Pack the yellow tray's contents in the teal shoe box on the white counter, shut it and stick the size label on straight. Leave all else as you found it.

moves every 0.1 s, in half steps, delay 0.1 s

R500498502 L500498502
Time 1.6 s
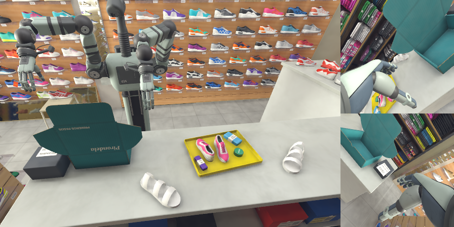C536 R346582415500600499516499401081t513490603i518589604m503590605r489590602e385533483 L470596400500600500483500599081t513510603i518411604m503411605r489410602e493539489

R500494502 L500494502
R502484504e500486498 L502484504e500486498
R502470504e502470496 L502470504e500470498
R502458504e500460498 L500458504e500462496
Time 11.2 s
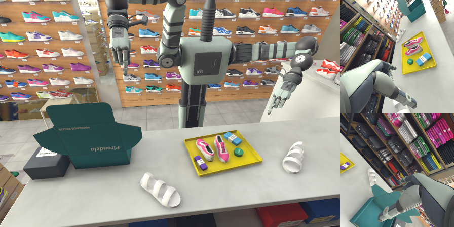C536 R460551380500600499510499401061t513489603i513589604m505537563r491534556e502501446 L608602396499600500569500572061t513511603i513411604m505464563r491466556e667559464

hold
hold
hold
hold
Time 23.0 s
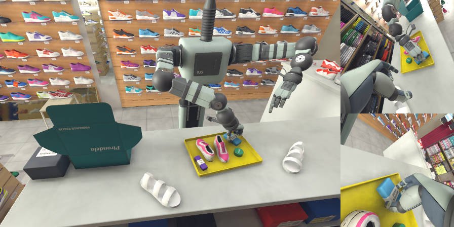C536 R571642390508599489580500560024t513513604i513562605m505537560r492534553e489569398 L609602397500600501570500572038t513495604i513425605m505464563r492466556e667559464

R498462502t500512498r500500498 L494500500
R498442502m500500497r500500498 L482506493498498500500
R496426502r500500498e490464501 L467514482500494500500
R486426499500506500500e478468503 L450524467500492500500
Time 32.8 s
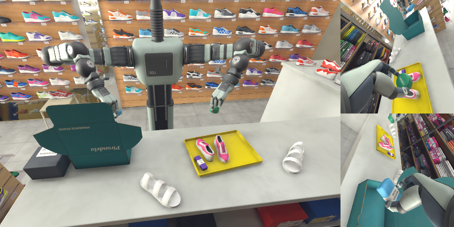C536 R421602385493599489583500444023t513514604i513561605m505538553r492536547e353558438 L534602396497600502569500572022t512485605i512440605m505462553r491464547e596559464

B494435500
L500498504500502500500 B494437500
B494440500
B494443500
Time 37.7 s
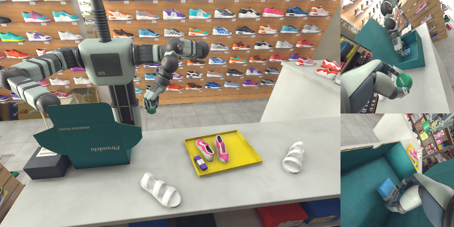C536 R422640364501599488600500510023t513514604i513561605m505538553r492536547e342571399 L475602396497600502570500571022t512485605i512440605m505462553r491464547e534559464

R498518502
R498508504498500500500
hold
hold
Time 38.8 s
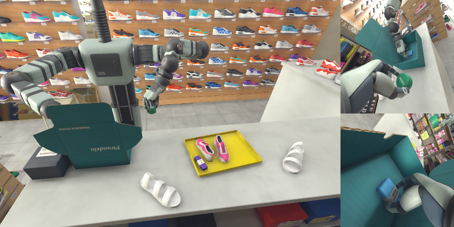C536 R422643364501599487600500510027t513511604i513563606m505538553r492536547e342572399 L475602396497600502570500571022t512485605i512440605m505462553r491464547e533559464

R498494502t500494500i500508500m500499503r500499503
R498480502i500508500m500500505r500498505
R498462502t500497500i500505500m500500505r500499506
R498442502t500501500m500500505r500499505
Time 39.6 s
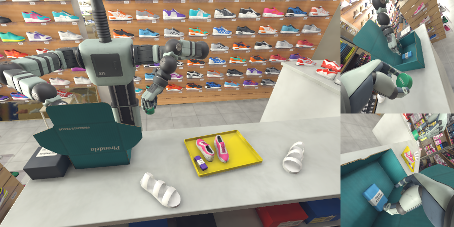C536 R422622365502599486600500510033t513508604i513571606m505536562r492534555e340561399 L471603395497600503574500567022t512485605i512440605m505462553r491464547e532559460

R468438508504508500500e475470511 L407522475500532500500
R443456517504518498500 L397526477500536500500
R421472526506526498500 L397526477500536500500
R408478533506530498500 L399524477498534500500
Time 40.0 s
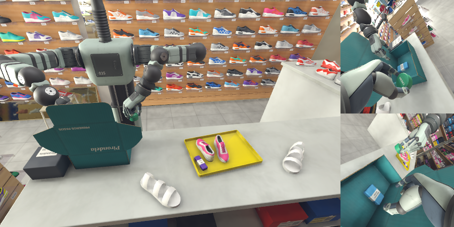C536 R411612368501599489600499496033t513508604i513571606m505536562r492534555e328556404 L450609389498600504589500545022t512485605i512440605m505462553r491464547e523556441

R406480533506530498500 L401524479498534500500e430504416
R408480533508530498500 L401524479500536500500e422508418
R408482531508530500500 L405524477500534500500e418508426
R408482529508530500500 L425520480498526500500
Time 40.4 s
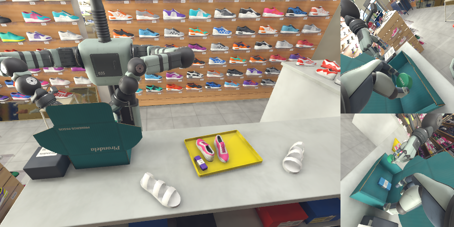C536 R390608375500600494596499473033t513508604i513571606m505536562r492534555e309556416 L428615383500600504598499520022t512485605i512440605m505462553r491464547e506557424

R410480530506530498500 L447512487498518502500
R410480534506530498500 L474506497500510502500
R416480532506528500500
R433484525506524500500 L504498504
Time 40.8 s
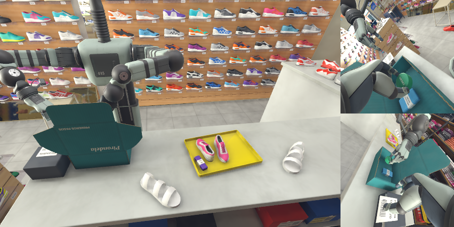C536 R367603382500600499586499449033t513508604i513571606m505536562r492534555e295557432 L420617381500600504599500511022t512485605i512440605m505462553r491464547e499557419

R453490518504518500500
R476496509
R494498504
hold
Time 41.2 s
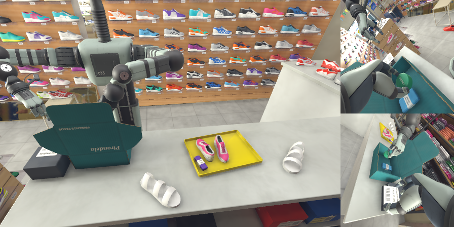C536 R362603383501600500583500445033t513508604i513571606m505536562r492534555e291559438 L420617381499600504599500512022t512485605i512440605m505462553r491464547e499557419

hold
hold
hold
R504496502
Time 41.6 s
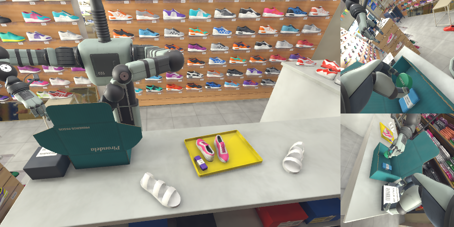C536 R363603384500600500583500445033t513508604i513571606m505536562r492534555e291559438 L421617381499600504599500512022t512485605i512440605m505462553r491464547e499557419

R504496502
R504498504
hold
hold
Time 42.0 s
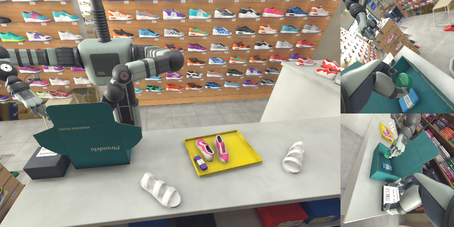C536 R363602384500600500583500445033t513508604i513571606m505536562r492534555e291558438 L421617381499600504599500512022t512485605i512440605m505462553r491464547e499557419

hold
L506510504
L508524506500498500500
L508544506
L506562506500498500500
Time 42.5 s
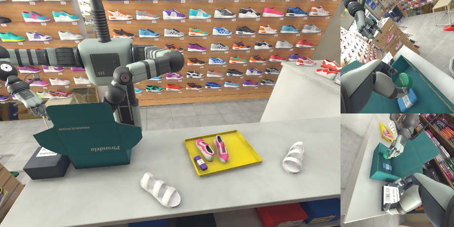C536 R363602384500600500583500445033t513508604i513571606m505536562r492534555e291558438 L421622382500600504599500513022t512485605i512440605m505462553r491464547e500560419

L504572504
L502572502e494546494
Re502506494 L500564502498500500500
L502552504
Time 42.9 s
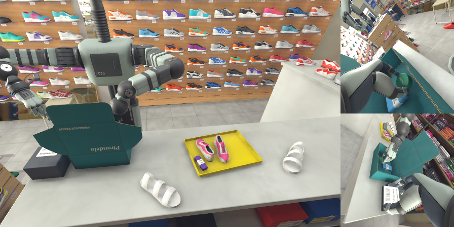C536 R363602384500600500583500445033t513508604i513571606m505536562r492534555e291559437 L422636382500600504599500513022t512485605i512440605m505462553r491464547e500569418

L502534504
R502498502 L502518502
L502508502
hold
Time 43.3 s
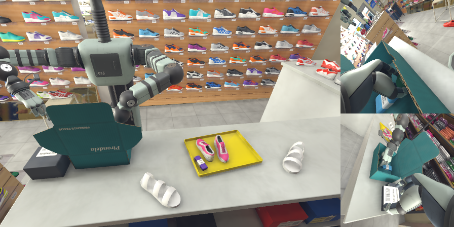C536 R363602384500600500583500445033t513508604i513571606m505536562r492534555e291559437 L422643382500600503599500513022t512485605i512440605m505462553r491464547e499572418

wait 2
L502500502t500494499i501506499
L502498502t500499500i500500501
L502496502t500501500i500499500
hold
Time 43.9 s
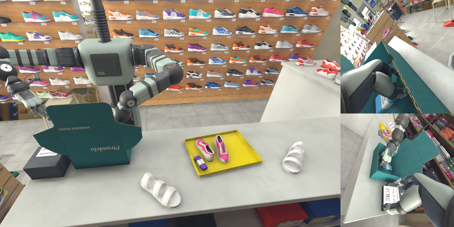C536 R363602384500600500583500445033t513508604i513571606m505536562r492534555e292559437 L422643382500600503599500513023t512487605i512439606m505462553r491464547e499572418

Lt500501500i500500499
Lt500501500i500499500
Lt500505500i500495500
L502494502t500505500i500492500m500501504r500501504
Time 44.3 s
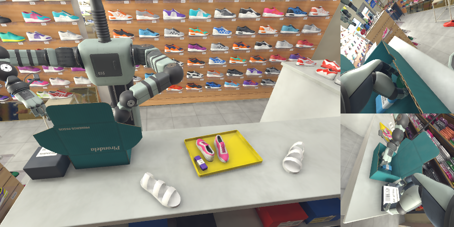C536 R363602384500600500583500445033t513508604i513571606m505536562r492534555e291559437 L422643382500600503599500513026t512488605i512438605m505462553r491464547e499571418

L502478502t500503500i500494500m500500505
L502460502m500500505r500501504
L502440504t501499500m500500505r500501504
L502422504m500501504r500501504
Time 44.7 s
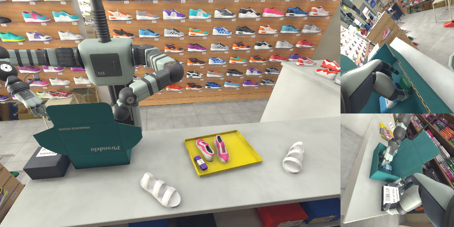C536 R363602383500600500583500445033t513508604i513571606m505536562r492534555e291559437 L422637382500600503599500513032t512492605i512431605m505463558r491465551e500567419

L502414502m500500503r500501503e500460504
L504416504
L520428507500494500500m500500501
L541440512500486500500
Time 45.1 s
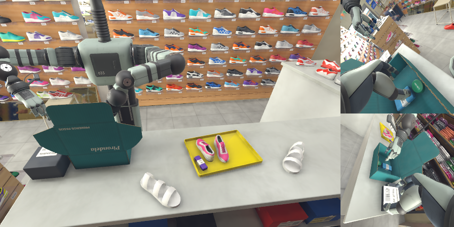C536 R363602384500600500583500445033t513508604i513571606m505536562r492534555e291559437 L422619382500600503599500514031t513491605i512431605m505463562r491466555e503558421

L569456519500476500500
L591472525498468500500
L599480527498466498500e573504570
L601478527500466498500e566508573
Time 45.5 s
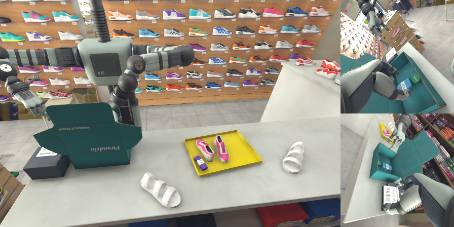C536 R363602384500600500583500445033t513508604i513571606m505536562r492534555e291559437 L438610386499600502594500533031t513491605i512431605m505464562r491466555e517556435

L599478527500464500500
L597480525498464500500
L597480525498466498500
L593480527500466498500
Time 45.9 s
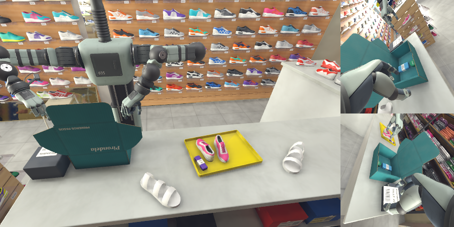C536 R363602384500600500583500445033t513508604i513571606m505536562r492534555e291559437 L463605392499600501580500560031t513491605i512431605m505464562r491466555e530557454

L575484522500472498500
L553488515500480498500
L528492507
L508496502500498500500
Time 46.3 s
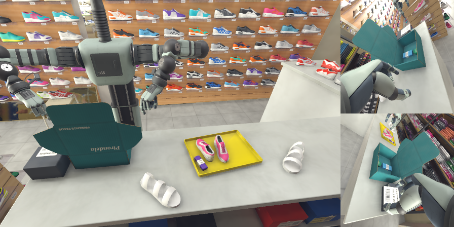C536 R363602384500600500583500445033t513508604i513571606m505536562r492534555e292559437 L475603396500600501569500572031t513491605i512431605m505464562r491466555e533558464

hold
hold
hold
R500498504
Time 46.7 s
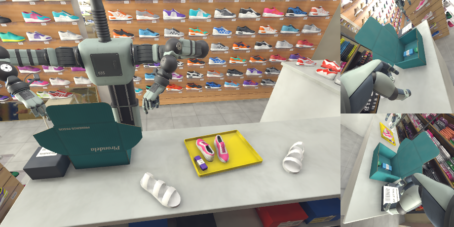C536 R363602384500600500583500445033t513508604i513571606m505536562r492534555e292559437 L475602395500600501569500572031t513491605i512431605m505464562r491466555e533558464

L498500504
L496500502
hold
hold
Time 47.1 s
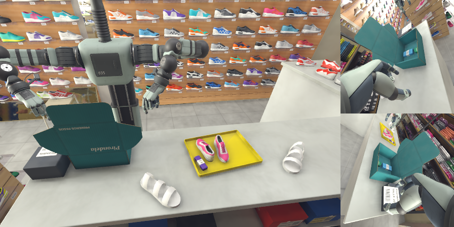C536 R363602384500600500583500445033t513508604i513571606m505536562r492534555e291559437 L475603395500600501569500572031t513491605i512431605m505464562r491466555e533558464

hold
hold
B500503500
B501510500
B502518500
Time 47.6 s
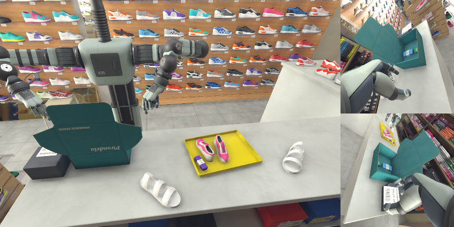C536 R363602384501600500583500445033t513508604i513571606m505536562r492534555e293559437 L475602395500600501569500572031t513491605i512431605m505464562r491466555e535558464

B503525500
B503531500
B504538500
B505544500
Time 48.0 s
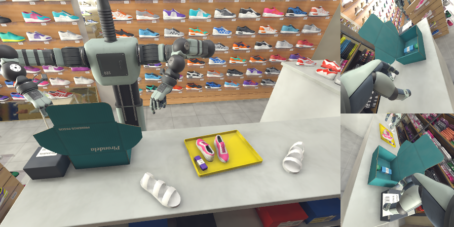C536 R378602384500600500583500445033t513508604i513571606m505536562r492534555e307559437 L490603395500600501569500572031t513491605i512431605m505464562r491466555e549559464

B505549500
B505553500
B506557501
B507561501
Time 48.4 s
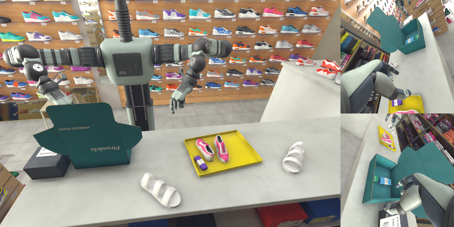C536 R398602384500600500583500445033t513508604i513571606m505536562r492534555e330559437 L510603395500600501569500572031t513491605i512431605m505464562r491466555e572558464

B507564500
B507565500
B507565500
B507566500
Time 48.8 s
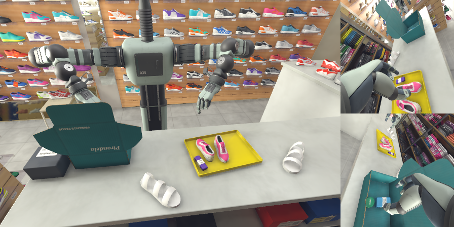C536 R431602383500600500583500445033t513508604i513571606m505536562r492534555e360559437 L543603395500600501569500572031t513491605i512431605m505464562r491466555e601558464

B507564500
B506563501
B506561500
B506558500
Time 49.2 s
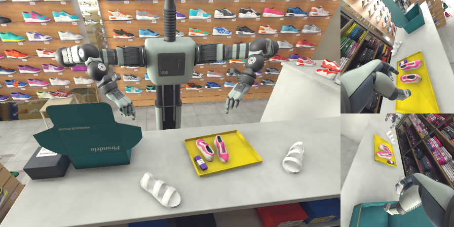C536 R457602384500600500583500445033t513508604i513571606m505536562r492534555e388559437 L568603396500600501569500572031t513491605i512431605m505464562r491466555e630558464

B506554500
B505550500
B505545500
B504538500
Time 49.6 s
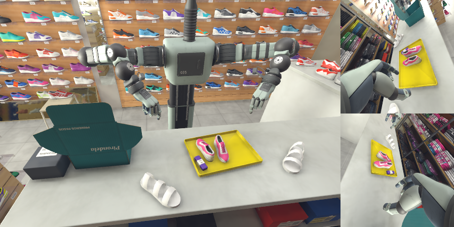C536 R480602384500600500583500445033t513508604i513571606m505536562r492534555e410559437 L592603396499600501569500572031t513491605i512431605m505464562r491466555e652558464

B503532500
B503525500
B502518500
B501512500
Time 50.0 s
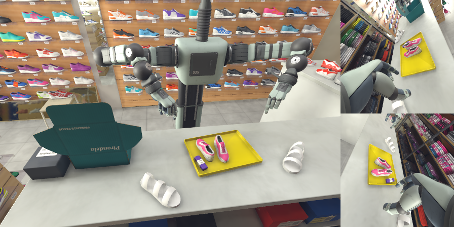C536 R494602384500600500583500445033t513508604i513571606m505536562r492534555e422559437 L606603396499600501569500572031t513491605i512431605m505464562r491466555e664558464

hold
hold
hold
hold
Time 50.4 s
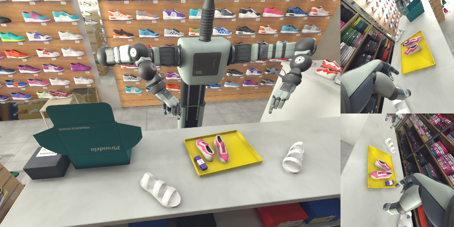C536 R495602384500600500583500445033t513508604i513571606m505536562r492534555e423559437 L607603396500600501569500572031t513491605i512431605m505464562r491466555e665558464

hold
hold
L482504497500504498500t500501500i500498500
L456508490500508498500t500502500
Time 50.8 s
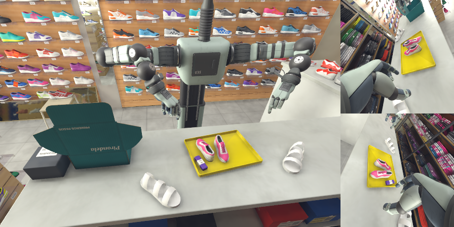C536 R495602384500600500583500445033t513508604i513571606m505536562r492534555e423559437 L607603396500600501569500572031t513491605i512431605m505464562r491466555e665558463

L429512480500512496500
L411516476502516494500
L403518475502518494500
L405518475500518494500e444486413
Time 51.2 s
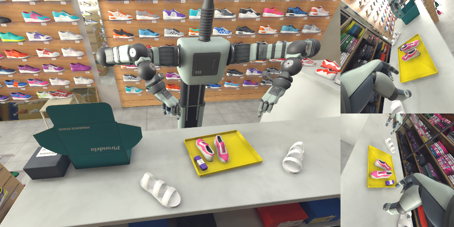C536 R495602384500600500583500445033t513508604i513571606m505536562r492534555e423559437 L588607390504600502578495563034t513493605i512429605m505464562r491466555e657553446

L407518475500518494500e434494413
L407518477500518494500
L407518475500518494500
L407518475500518494500
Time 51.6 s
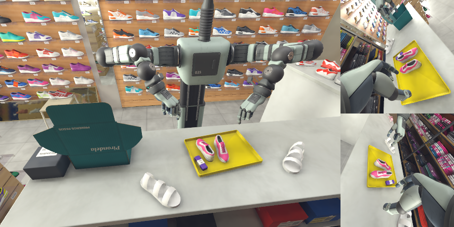C536 R495602384500600500583500445033t513508604i513571606m505536562r492534555e423559437 L567611384510599502585490552034t513493605i512429605m505464562r491466555e641551428

L407518475500518494500
L407518475502518494500e403504443
L407518477502518494500e398508451
L411518480500516494500
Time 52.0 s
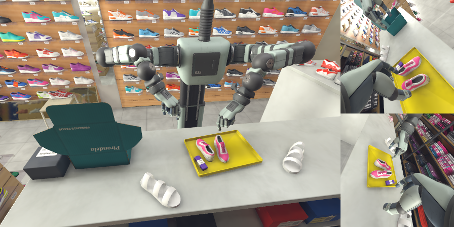C536 R495602384500600500583500445033t513508604i513571606m505536562r492534555e423559437 L546615377515599502591485539034t513493605i512429605m505464562r491466555e620551416

L429512482498514496500
L451508488500510498500
L476504495
L498500502
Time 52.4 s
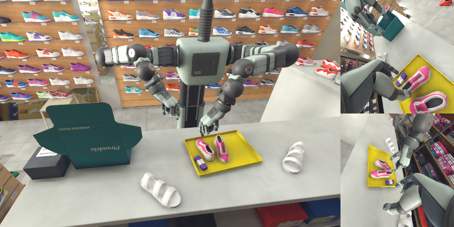C536 R495602384500600500583500445033t513508604i513571606m505536562r492534555e423559437 L534618374518598501593482532034t513493605i512429605m505464562r491466555e606551412

L504498504498500500500
hold
L502502502
L502514502
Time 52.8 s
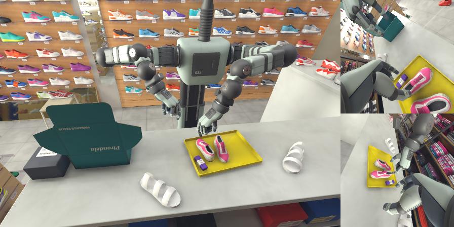C536 R495602384500600500583500445033t513508604i513571606m505536562r492534555e423559437 L535618374518598501593483532034t513493605i512429605m505464562r491466555e606551412

L504530502
L506550502500498500500
L508564502e502542492
L506564504500498500500e498546492
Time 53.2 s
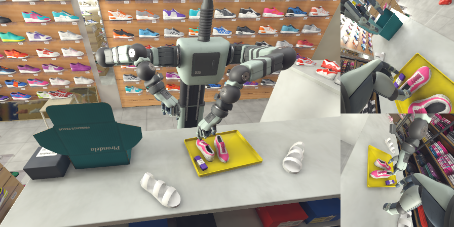C536 R495602384500600500583500445033t513508604i513571606m505536562r492534555e423559437 L535626374518598501593482533034t513493605i512429605m505464562r491466555e607557411

L502554502
L500538504
L502520504
L502508504
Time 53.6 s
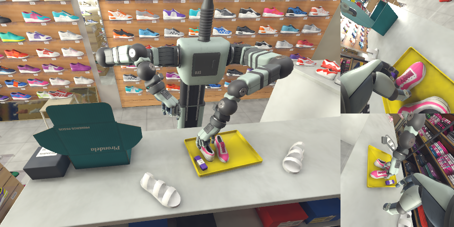C536 R495602384500600500583500445033t513508604i513571606m505536562r492534555e423559437 L535637374518598501593482533034t513493605i512429605m505464562r491466555e606562410

hold
hold
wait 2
L504498500
hold
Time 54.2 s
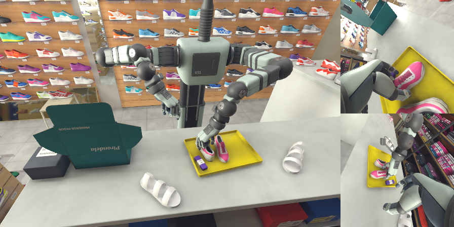C536 R495602384500600500583500445033t513508604i513571606m505536562r492534555e423559437 L535638374518598501593482533034t513493605i512429605m505464562r491466555e606563410

L504498502
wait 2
Rt500502500i500499500 Lt500498500i500502500
Rt500501500i499500500 Lt500495500i500505500
Rt500506500i500495500m500500499 Li500505500
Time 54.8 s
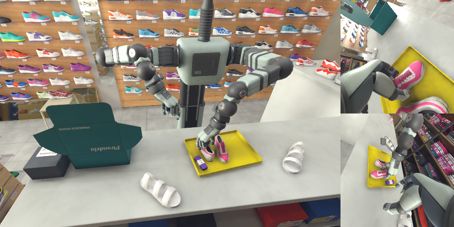C536 R495602384500600500583500445032t513509604i513571606m505536562r492534555e423559437 L536638374518598501593482533031t513491605i512431605m505464562r491466555e607563410

Rt500502500i500499500m500501500 Lt500496500i500505500
Lt500496500i500505500
Ri500499500 Lt500496500i500505500
Ri500499500 Lt500496500i500505500
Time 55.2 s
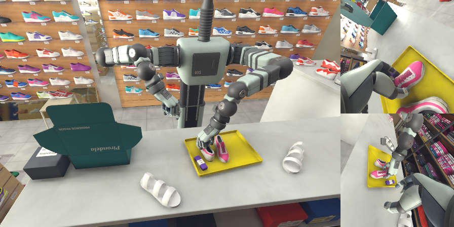C536 R495602384500600500583500445029t513511604i513568606m505537562r492534555e423559437 L536638374518598501593482533022t513485605i512438605m505464562r491466555e607563410

Rm500499500 Lt500496500i500505500
Lt500496500i500505500
Lt500495500i500505500
Lt500499500i500501500
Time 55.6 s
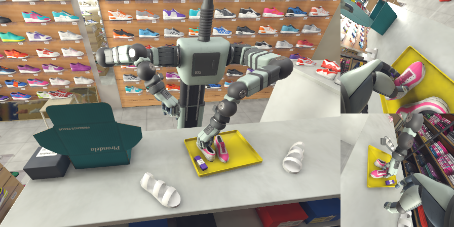C536 R495602384500600500583500445029t513511604i513568606m505536562r492534555e423559437 L536638374518598501593482533017t513482605i512441606m505464562r491466555e607563410

Lt500495499i501505499m500500499
L504496502t500492498i501509498m500500497r500500497
L502480502
R504500502500498500500 L502460502m500500497
R512504495496490500500 L502440504t500495499i501505499m500500497r500500498
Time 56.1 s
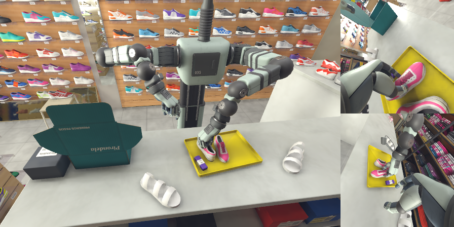C536 R495602384500600500584500445029t513511604i513568606m505536562r492534555e424559437 L536635374518598501593482533008t513477603i513448604m505464559r491466553e607560410

R525512485492482502500 L504424504t500495499i500504499r500500498
R539520474488470501500 L514424507500498500500t500504501i499496501m500500504r500500504e510464508
R541520472488470499500 L520444507500496500500t500502502i500498502m500500505
R523510487492484500500 L514476505t500500502i500500502
